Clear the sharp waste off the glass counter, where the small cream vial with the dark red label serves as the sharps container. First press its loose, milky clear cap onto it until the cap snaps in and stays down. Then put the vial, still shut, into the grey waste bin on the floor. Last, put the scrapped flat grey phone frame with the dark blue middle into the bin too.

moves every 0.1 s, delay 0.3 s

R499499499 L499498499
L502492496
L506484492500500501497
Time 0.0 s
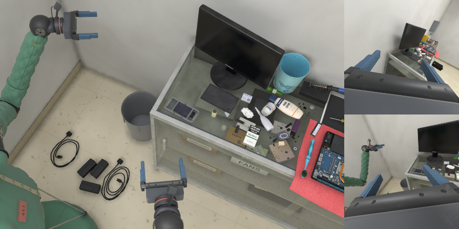C562 R494773349491519598600501509110e473872241 L428784500599509513513493401110e309879453

L511473486500500502500
R500498498 L516464480500500502496
L520457475501500503500
L522457472501501504497
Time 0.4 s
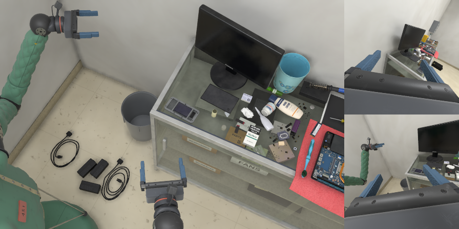C562 R494773350491519598600501509110e473872241 L431779498599510513513493401107e311875459

L524458470500501503500
L526461469500500503497
L529463466500500504500
L530467464500501504496
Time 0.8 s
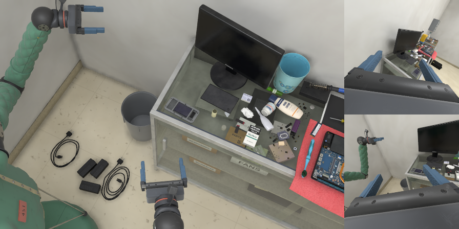C562 R494773350491519598600501509110e473872240 L441761487598515512513494401101e318857478

L530473465500501504500
L528481467500500504500
L525486470500501504496
L522490474501501503500e509452518
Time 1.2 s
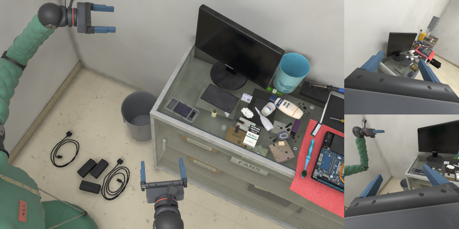C562 R494773349491519598600501509110e473872240 L454748474597521512513494401094e324831495

R499499499 L519494477500501502500e503452514
L517497479500501502500e507464510
L516498481500501502496e526488504
L520501478500501503500e551516498
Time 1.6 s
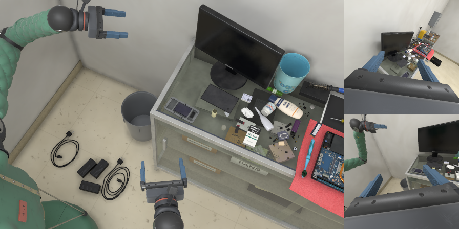C562 R494773350491519598600501509110e473872241 L465745463596526512514495401090e327809504

L526504473500501503500e566523493
L529506469500501504495
L531511466500500504500
L533516464500500504497
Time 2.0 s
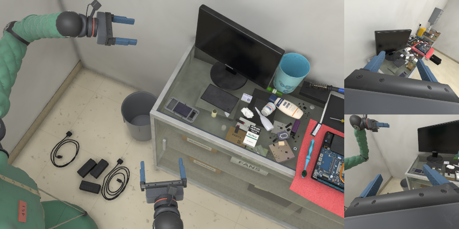C562 R494773350491519598600501509110e473872241 L474746455595530511513495401086e344809505

L535522464500500505500
L536527466501501505496
L535530468501501505500
L533533469500500505496
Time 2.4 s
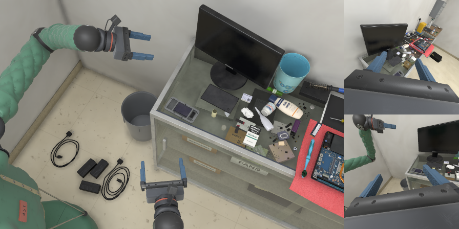C562 R494773349491519598600501509110e474872241 L487751443593535511513496401078e363813502

L531534472500500505500
L531537473500500505497
L532539475500500505500
L531540477500501504496
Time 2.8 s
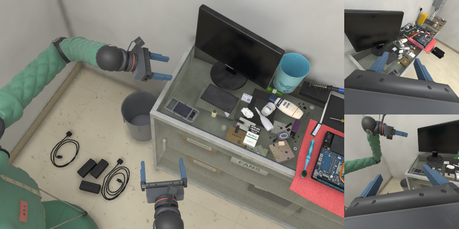C562 R494773350491519598600501509110e474872241 L504767429590543511513497401070e386822493

L529540480500501504500
L529541481500500504496
L529542482500500505500
L529544484500500505497
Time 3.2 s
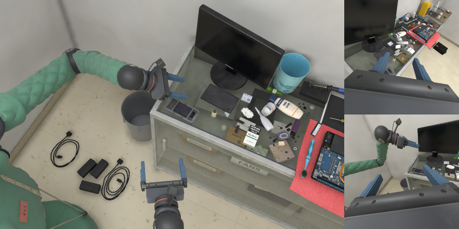C562 R494773350491519598600501509110e474872241 L518785420586549510512498401063e396830485

L529545487500500505500
L529546489500501505496
L529545491500501504500
L529546493500500505495
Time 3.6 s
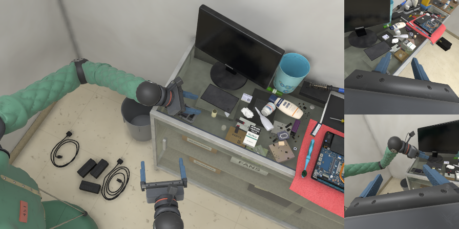C562 R494773349491519598600501509110e474872241 L532804414582556510513499401056e403838477

L529545497500500505500
L529543500500500505500
L525536503500500504500
L520528504500500504497e509502491
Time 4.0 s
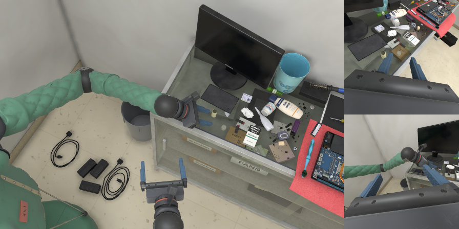C562 R494773349491519598600501509110e474872241 L545825412578562509512499401047e407844470

L513518504500501503500
L508510504
L504505502500500501500
L502502501
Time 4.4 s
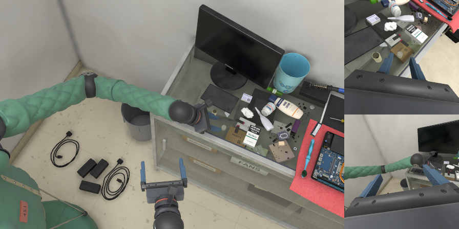C562 R494773349491519598600501509110e474872241 L554838414574566508512500401044e410845467

L501500500
hold
hold
L499498500
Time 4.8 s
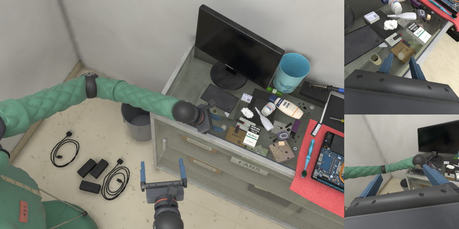C562 R494773349491519598600501509110e474872241 L555840415574567508512500401044e410846466

hold
L499497500
L498497500
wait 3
L506503499
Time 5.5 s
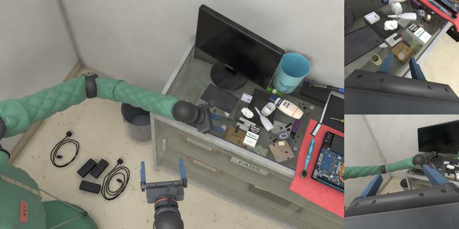C562 R494773349491519598600501509110e474872241 L555840415574567508512500401044e410845466

L511509500
L511511500
L508510500
L506509500
L503507500
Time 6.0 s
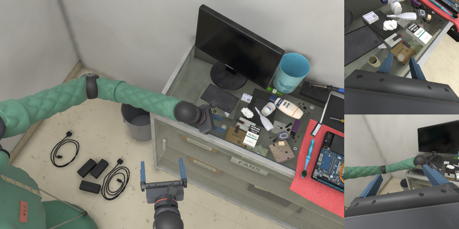C562 R494773349491519598600501509110e474872241 L558843415573567508512500401044e412846465

L501504500
L500500500
hold
L499498500501500500495
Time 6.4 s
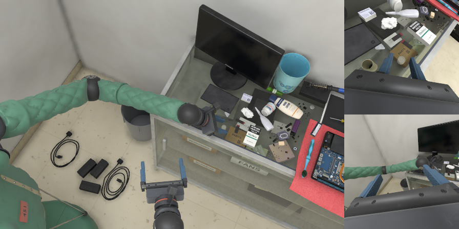C562 R494773349491519598600501509110e474872241 L561847415574567508512500401044e412847463

hold
L499498500500500500500
L499498499500500500495
hold
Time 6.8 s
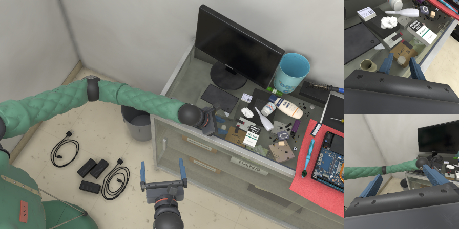C562 R494773349491519598600501509110e474872241 L561847415574567509512500401039e412847463

L500498500500500500495
hold
L499499500500500500495
hold
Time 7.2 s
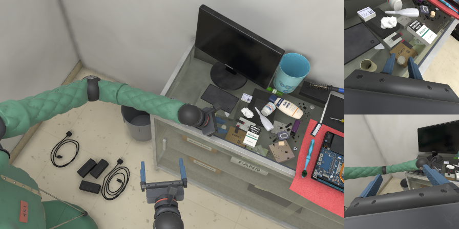C562 R494773349491519598600501509110e474872241 L561847415573567509512500401029e412847463

L499498499500500500495
hold
L499498500500500500495
hold
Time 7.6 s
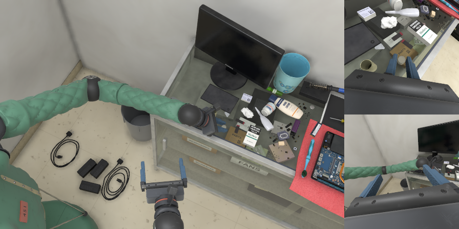C562 R494773349491519598600501509110e474872241 L561847415573567509512500401022e412847463

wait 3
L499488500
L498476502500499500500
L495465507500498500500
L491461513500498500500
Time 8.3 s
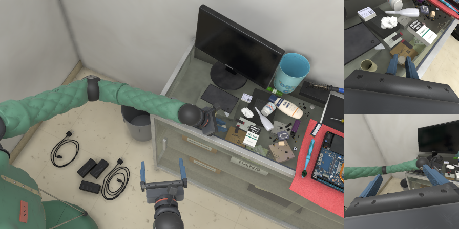C562 R494773349491519598600501509110e474872241 L561847415573568509512500401021e413847463

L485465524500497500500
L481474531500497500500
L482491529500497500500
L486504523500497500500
